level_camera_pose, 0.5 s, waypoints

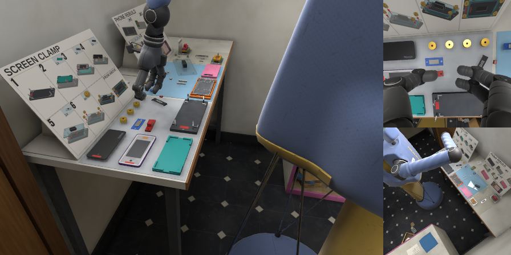R -153 409 801, -20 98 2, 34 5 94, 37, tips 0 -31 159, 15 29 160, -15 29 160. Base. Camera 1366, 0 56 83, 100 0 0
R462602450480598502534505594037t500500500i500500500m500500500 B500500500

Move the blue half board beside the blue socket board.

R456618440499600500524500597037t500499500i500500501
